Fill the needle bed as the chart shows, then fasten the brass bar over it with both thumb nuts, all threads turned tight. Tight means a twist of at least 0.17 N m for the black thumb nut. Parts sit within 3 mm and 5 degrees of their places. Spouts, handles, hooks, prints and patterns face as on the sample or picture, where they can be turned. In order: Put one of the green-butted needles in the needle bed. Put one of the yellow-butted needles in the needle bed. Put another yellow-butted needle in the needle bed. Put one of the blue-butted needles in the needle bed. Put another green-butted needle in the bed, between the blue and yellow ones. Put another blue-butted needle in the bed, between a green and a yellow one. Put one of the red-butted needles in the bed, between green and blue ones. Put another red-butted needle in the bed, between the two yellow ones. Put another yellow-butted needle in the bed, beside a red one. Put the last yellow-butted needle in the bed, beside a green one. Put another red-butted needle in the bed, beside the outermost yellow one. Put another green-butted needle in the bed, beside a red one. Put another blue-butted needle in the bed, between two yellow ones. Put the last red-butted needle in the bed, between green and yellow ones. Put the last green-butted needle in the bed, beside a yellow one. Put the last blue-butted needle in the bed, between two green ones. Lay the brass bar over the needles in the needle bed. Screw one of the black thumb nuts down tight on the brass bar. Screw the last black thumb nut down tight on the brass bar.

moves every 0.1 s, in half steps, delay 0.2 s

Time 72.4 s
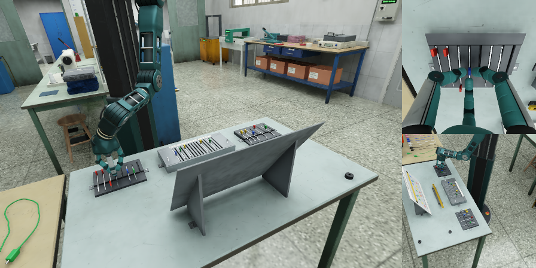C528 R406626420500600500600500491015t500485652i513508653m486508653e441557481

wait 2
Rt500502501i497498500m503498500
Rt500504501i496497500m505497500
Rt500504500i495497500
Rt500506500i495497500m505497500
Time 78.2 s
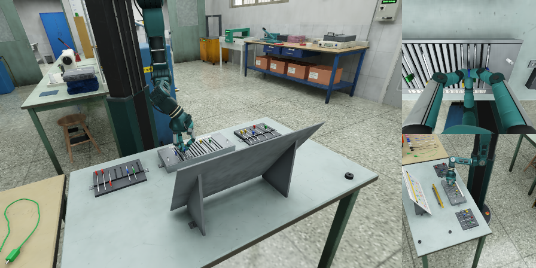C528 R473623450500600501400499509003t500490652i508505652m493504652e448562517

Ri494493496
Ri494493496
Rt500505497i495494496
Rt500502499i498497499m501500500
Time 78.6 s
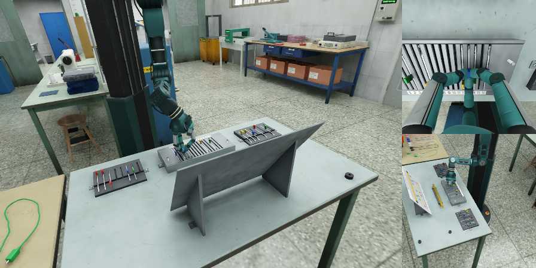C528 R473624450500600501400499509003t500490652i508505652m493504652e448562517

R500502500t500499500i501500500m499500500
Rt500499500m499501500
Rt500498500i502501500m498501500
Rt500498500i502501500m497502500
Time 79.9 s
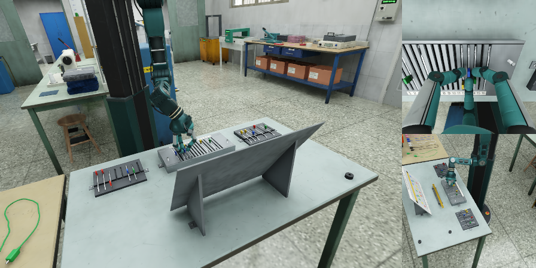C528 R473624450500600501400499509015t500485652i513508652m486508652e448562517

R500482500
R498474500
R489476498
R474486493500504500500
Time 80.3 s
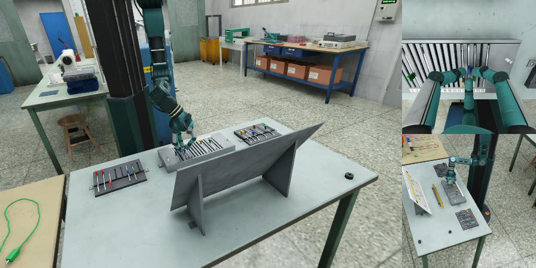C528 R473621450500600501400499509015t500485652i514508652m486508653e448562517

R448494483500510500500
R424498474500514500500
R404500467500516500500
R391500464500518500500
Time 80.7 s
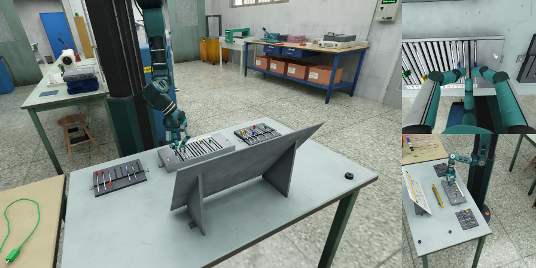C528 R465618448500600501401500513015t500485652i514508652m486508653e449562516

R385502463500520502500
R385502463500522502500
R385500463498520502500
R385500463498520502500
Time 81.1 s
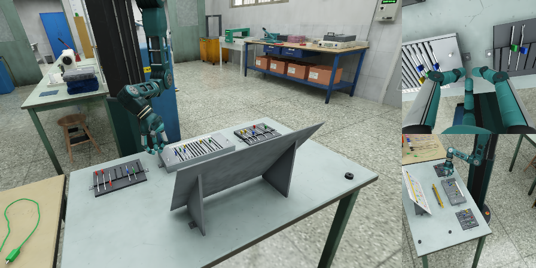C528 R442618441501600501404500527015t500485652i514508652m486508653e448562508

R385500463500520502500
R385502463500520502500
R385500463500520502500
R387500462500520502500
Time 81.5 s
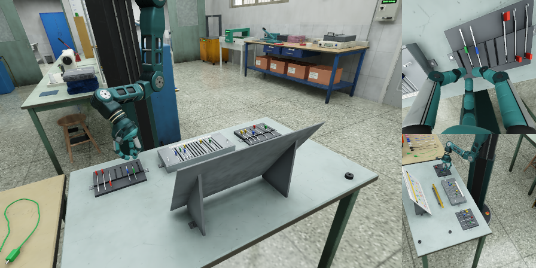C528 R418618433501600500409501541015t500485652i514508652m486508653e440561496

R396500465498518502500
R407502471498516500500
R433512480500512500500
R459524487500508502500
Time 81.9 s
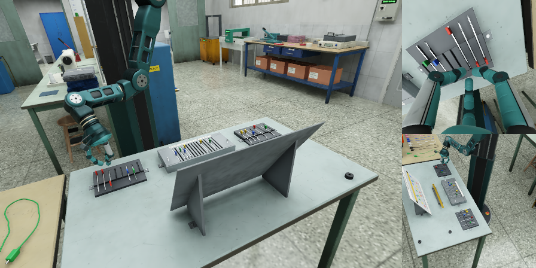C528 R395619426500600500415500553015t500485652i514508652m486508653e426555484

R482534493
R495536497
R500530500
R500518500
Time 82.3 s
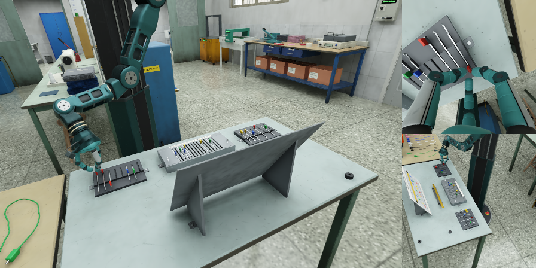C528 R387624423500600500418500557015t500485652i514508652m486508653e417550479

hold
R500502500
hold
hold
Rt500501500i499499500m502499500
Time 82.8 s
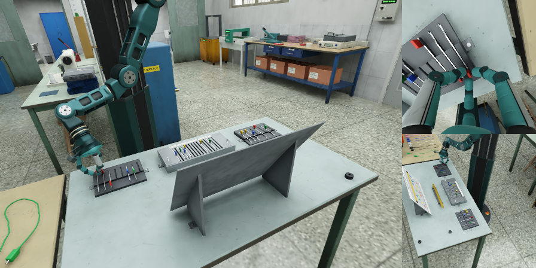C528 R387628423500600500418500557015t500485652i514508652m486508653e416549478

Rt500505500i496498500m505497500
R502500498
Rt500505500i496498500m505497499
Rt500499500i499500500m505497500
Rt500502499i497498498m503498498
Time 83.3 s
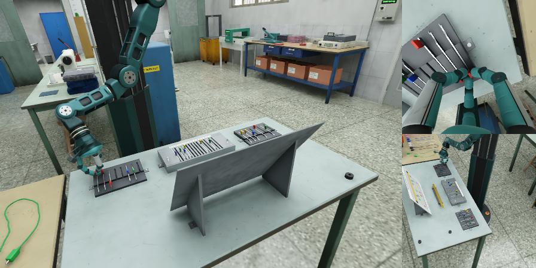C528 R387628423500600500418500557008t500488653i511507653m490506653e416549478

Rt500505498i492496496m507496496
R500498500t500507497i490494495m508495494
R500494500
R500484502
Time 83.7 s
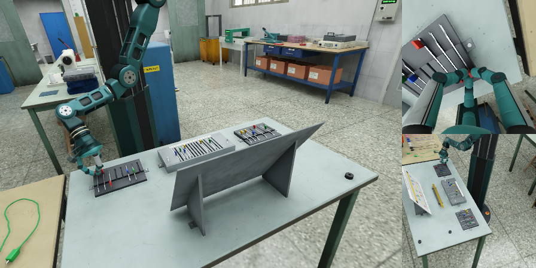C528 R387628423500600500418500557005t500490652i511506653m492505652e416549478

R500466502t500504498i491495495
R502450502m506497497
R511450506
R529458515
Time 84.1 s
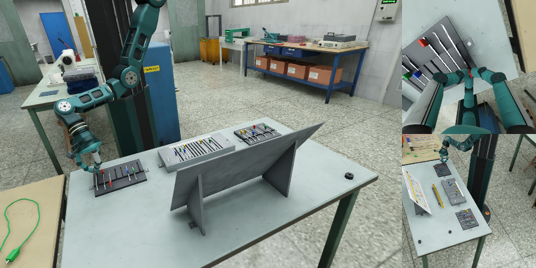C528 R387622423500600500418500557004t500491651i511506653m493504651e418550479

R556476526
R580490538500500498500
R601498548
R610500555
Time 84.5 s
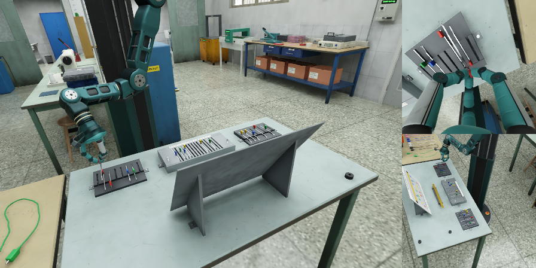C528 R395615427500600500418500557004t500491651i511506653m493504652e424554484

R612502556498500500500i490495494m507498497
R612500554i490495494m507498497
R612500554i490495494m507498497
R612500554500500498500i490495495m507498497
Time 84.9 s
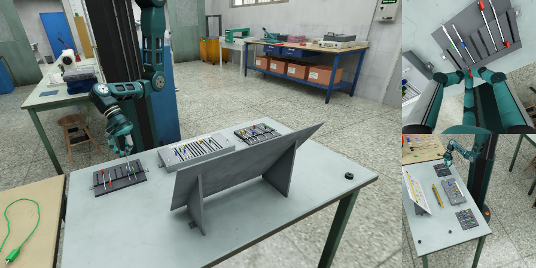C528 R418615438500600499418500557004t500491651i511506653m493504652e441561500

R612500554i490495495m506499497
R610500553i490495495m507499497
R605500551498500498500i489495494m507499497
R594502547i489495494m507499497
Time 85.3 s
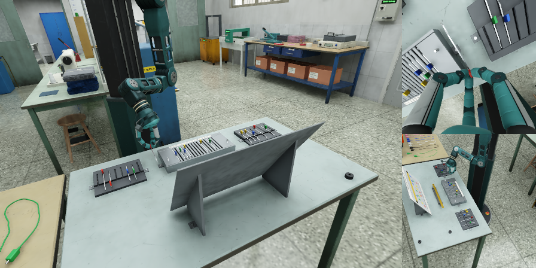C528 R442615449500600499418501557004t500491651i511506653m493504652e453562518

R572506535i489495494m507499497
R547510522499500496500i489495494m507499497
R524518510i489495494m507499497
R509526502i489495494m507499497
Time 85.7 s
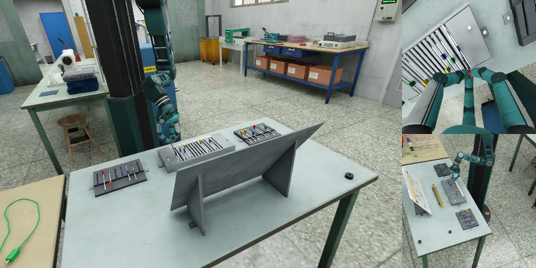C528 R460616458500600498418501557004t500491651i511506652m493504652e451559534

R502524502i489495494m507500497
R500514500i489495494m507500497
Ri489495494m507500497
Ri489495494m507500497
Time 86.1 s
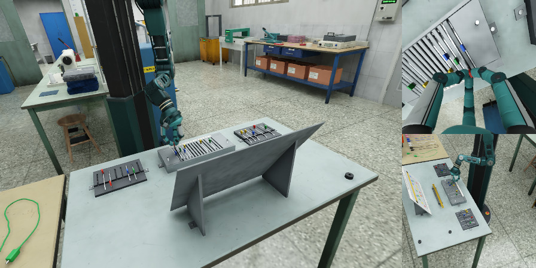C528 R462620459501600498418502557004t500491651i511506652m493504652e450558536

R500500500t500503498i489495494m507500497
Ri489495494m507500497
Ri489495494m507500497
Ri489495494m507500497
R500500502500500502500i489496494m507500497
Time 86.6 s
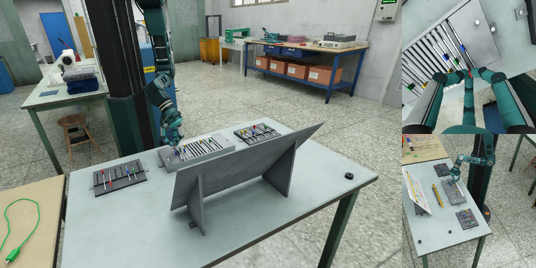C528 R462620458501600498418503557004t500491651i511506652m493504652e450558536

R503502504497498507500i489496494m507500497
R503502504496496509500i488496494m507500497
R502506502497496507500i488496494m507500497
R500508500i488496494m507500497
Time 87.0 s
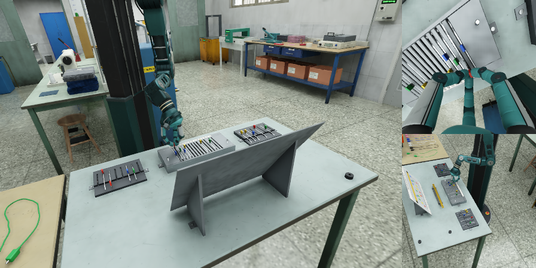C528 R462621459499600497418501557004t500491651i511506652m493504652e449558536

R500512500i488496494m507500497
R500512500i488496494m507500497
Ri488496494m507500497
Ri488496494m507500497
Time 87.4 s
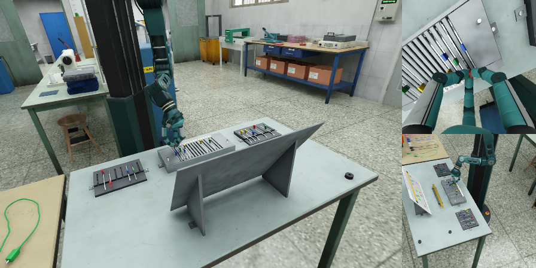C528 R462622459496600496417499555004t500491651i511506652m493504652e448558537

R500500500i488496494m507500497
Ri488496494m507500497
Rt500502499i490497495m505500498
Rt500501499i496499498m502500499
R500502500t500499500i501500500m499500500
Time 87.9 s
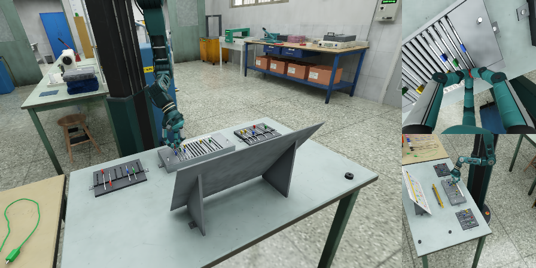C528 R462623459496600496417499555004t500491651i511506652m493504652e448558537

Rt500499500
Rt500498500i501501500m498501500
Rt500497500i502501500m498501500
Rt500497500i502501499m497502500
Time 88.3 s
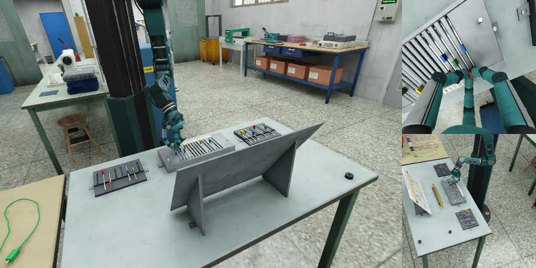C528 R462624459496600496417499555007t500490651i513507653m492505652e448558537

hold
Rt500498501i499500500m497502500
Rt500498501
R500498500t500498501m498501500
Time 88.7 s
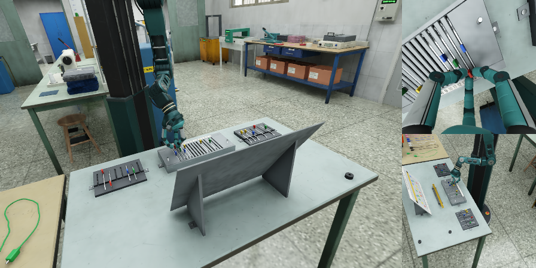C528 R462624459496600496417499555013t500487651i514508652m489507652e448558537

R500494500
R500490500
R500480500t500499500
R498472498
R489476494500498500500
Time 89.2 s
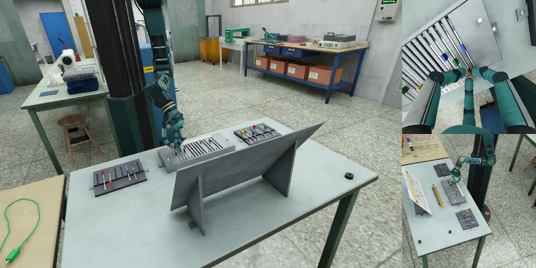C528 R462622459496600496417499555014t500485652i513508653m487508652e448558537

R473486487500494500500
R448496475502490500500
R424500463502484500500
R404502453502480500500
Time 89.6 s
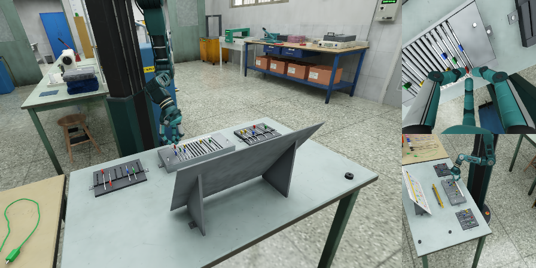C528 R460618458497600495416500553015t500484652i513508653m487508652e450558536

R395502449502478500500
R390500447504478501500
R388500446504478501500
R388500448504478501500
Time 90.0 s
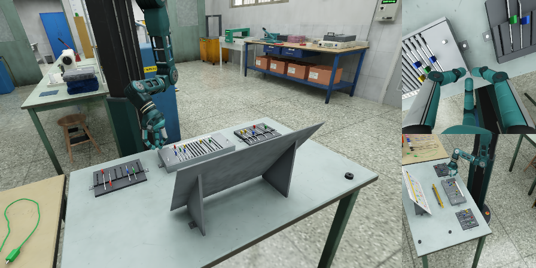C528 R441618449498600496409500542015t500484652i513508653m487508652e453562519

R388500448502478500500
R390500447502478500500
R392502447502480500500
R401502451502482500500
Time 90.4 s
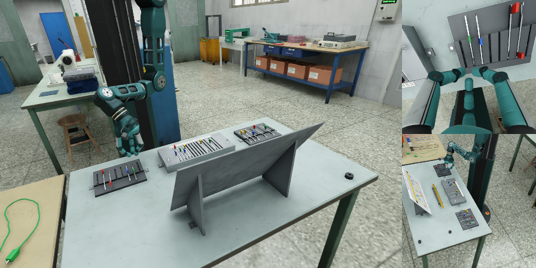C528 R417618438499600498404500526015t500484652i513508653m487508652e440561498

R413504459502482500500
R438512473502486502500
R462524483502492502500
R484534493
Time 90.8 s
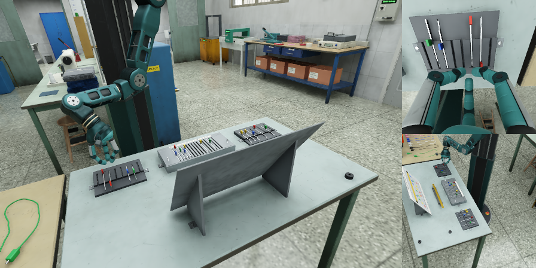C528 R396619428500600499401501512015t500484652i513508653m487508652e422552480

R496538499
R500530500
R502518500
hold
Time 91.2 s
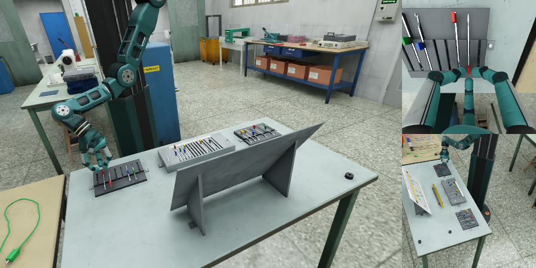C528 R391625426500600500400500509015t500484652i513508653m487508652e416547474

hold
R500500500
hold
hold
Rt500502500i498499500m501499500
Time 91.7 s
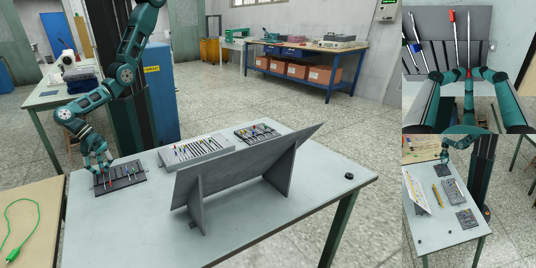C528 R391628426500600500400500509015t500484652i513508653m487508652e415546473

Rt500504500i495497500m503498500
Rt500504500
Rt500504500i495497499m503498500
Rt500504500i495497499m504498500
Rt500499500i499500499
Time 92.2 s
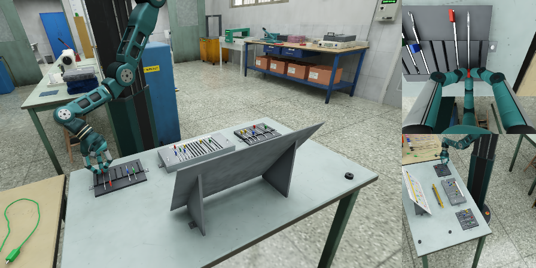C528 R391628426500600500400500509008t500488652i510506653m489506652e415546473

Rt500499500m502499501
Rt500504498i495497497m503498498
Rt500509496i491495495m506496495
Rt500510495i490494494m508495494
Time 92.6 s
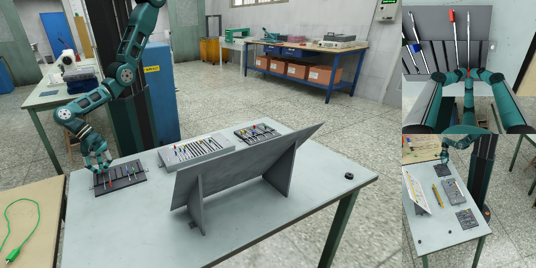C528 R391628426500600500400500509006t500487653i509505652m491505653e415546473

Rt500508496i491494495
R500494500i491494495m507496496
R500484500i491494495
R500466502i491494495
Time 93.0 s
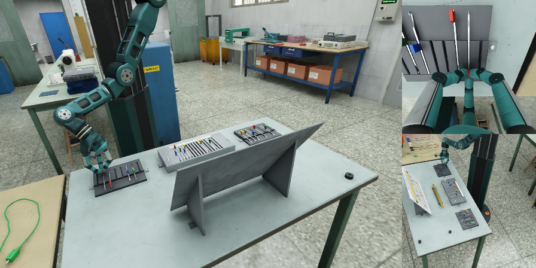C528 R391627426500600500400500509003t500489652i508504652m493504651e415546473

R502452502
R514450501
R533456502
R563474509500500502500
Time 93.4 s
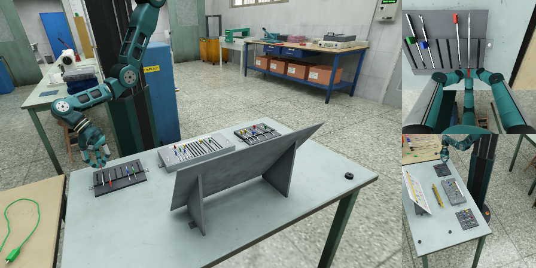C528 R391620426500600500400500509003t500489652i508504652m493504651e417548475

R590490515501500504500
R612498524i491493495m506496496
R622498530501500504500i491493495
R623500536i492493495
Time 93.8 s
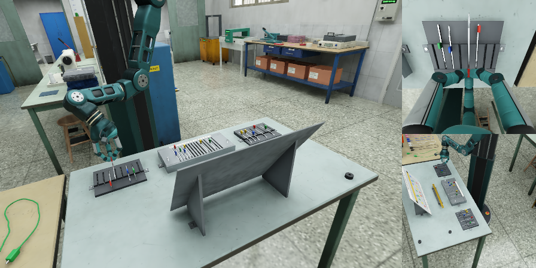C528 R406615428498600500400498509003t500489652i508504652m493504651e427554481

R620500541i492493495
R617500547i492493495
R614500554i492493495
R611502560498500498500i492493495
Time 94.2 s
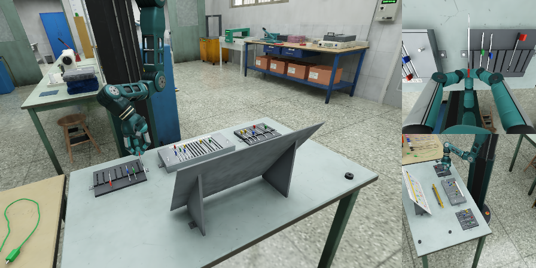C528 R432615436496600501400496509002t500489652i508504652m493504651e442561495

R610502563i492493495m505496497
R607502569i492493495m505496497
R603500572499500496500t500508496i492492494m505496497
R595500572499500494500i492492495m505496497
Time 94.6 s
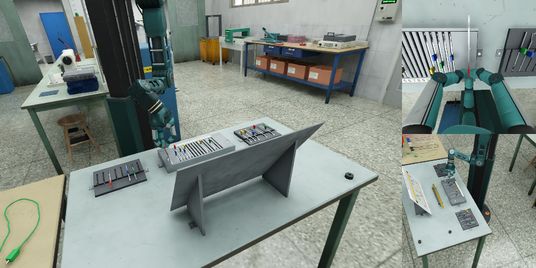C528 R456615448495600500400496509002t500489652i508504652m493504651e449562513

R586502567499500492500i492492495m505496497
R566506557501500494500i492492495m505496497
R543510543501500496500i492492494m505496497
R521518523i492492494m505496497
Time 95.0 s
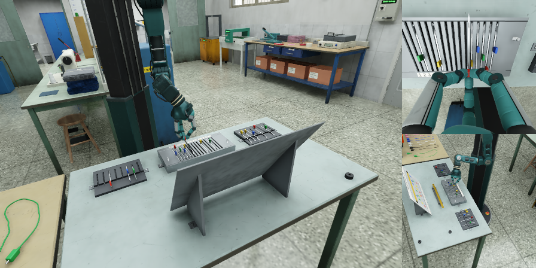C528 R475615463498600499400498509002t500489652i508504652m493504651e446560528

R507526507i492492494m505496497
R502524500i492492494m505496497
R500516500i492492494m505496497
R500506500500500498500i492492494m505496497
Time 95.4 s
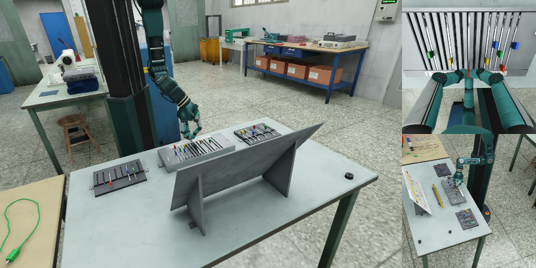C528 R479619467499600500400499509002t500489652i508504652m493504651e442559532

R500502500i492492495m505496497
Ri492492495m505496497
Ri492492494m505496497
Ri492491494m504496497
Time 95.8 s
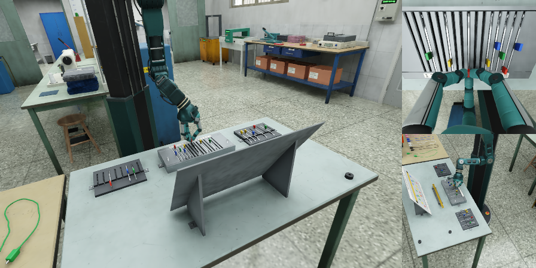C528 R479621467500600500400500509002t500489652i508504652m493504651e442559532

Ri492491494m504496497
Ri492492494m504496497
R498500502493500497500i492492494m504496497
R497504505487498494500i492491494m504496497
R497508505489498496500i492491495m504496498
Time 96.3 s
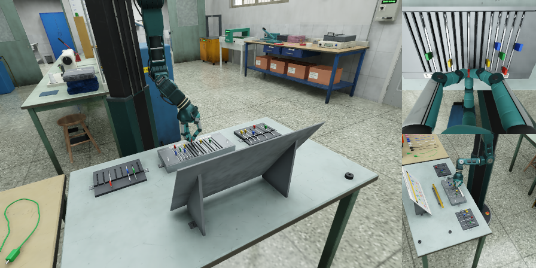C528 R480621467500600500400500509002t500489652i508504652m493504651e442559532

R498510502i492491495m504496498
R500512500i492491495m504496498
R502512498t501508496i492491494m504496497
Rt501508496i492491494m504496497
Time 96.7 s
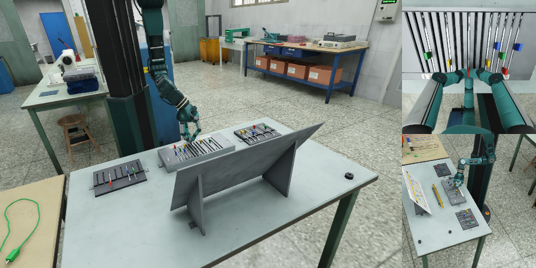C528 R479622468503600493400503508003t500489652i508504652m492504651e441558536

R500502500t501508496i492491494m504496497
Rt501508496i492491494m504496497
Rt501508496i492491494m504496497
Rt501507497i493492495m503497498
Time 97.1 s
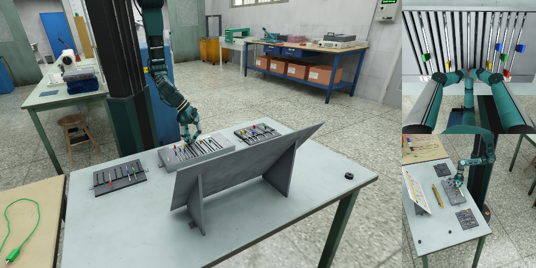C528 R479624467503600493400503508003t500489652i508504652m493504651e441558536

Rt500503499i497497498m501499499
R500502500t500499500i501500500m499500500
hold
Rt500498500i501501500m498501500
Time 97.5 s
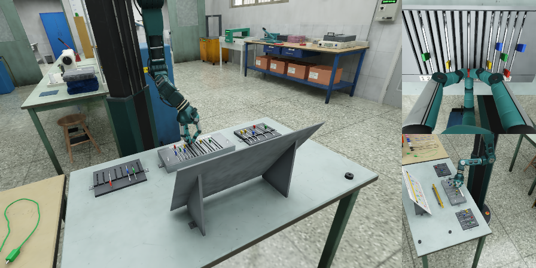C528 R479624468503600493400503508003t500489652i508504652m492504651e441558536

Rt500498500i502501500m498501500
Rt500497499i503502499m497502500
hold
Rt500499500i503502500m497501501
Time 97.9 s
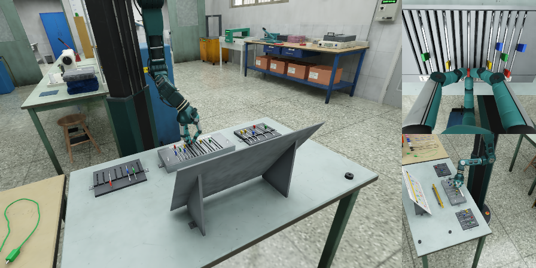C528 R479624468503600493400503508008t500486653i510506653m490506651e441558536

hold
Rt500500501m498501501
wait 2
R500496500
R500490500
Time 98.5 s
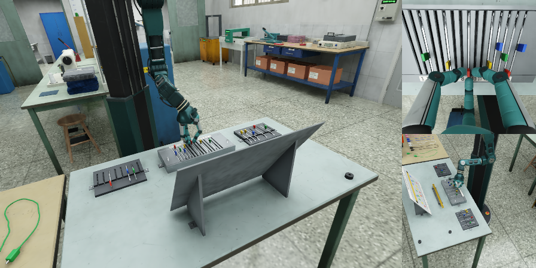C528 R479624468503600493400503508014t500485653i513507652m487507652e441558536

R500480500
R502472498
R506472487498500498500
R514476475495498497500
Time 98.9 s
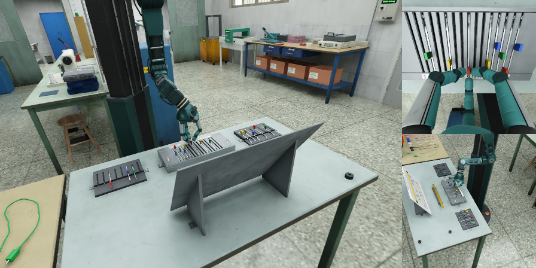C528 R479621468503600493400503508014t500485653i513508652m487507652e441558536

R528478456493496497500
R546478440489494498500
R563494468496488499500
R576514516507480503500
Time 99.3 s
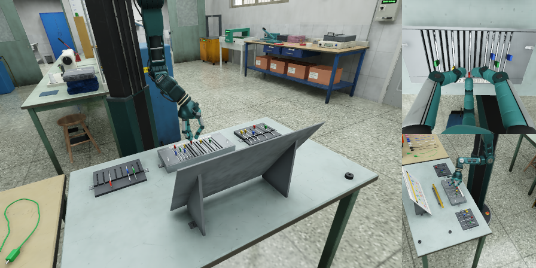C528 R483616461505599489400505506014t500485653i513508652m487508652e442559532

R589520540509476504500
R601514540507474503500
R611506536504474501500
R613502538504476499500
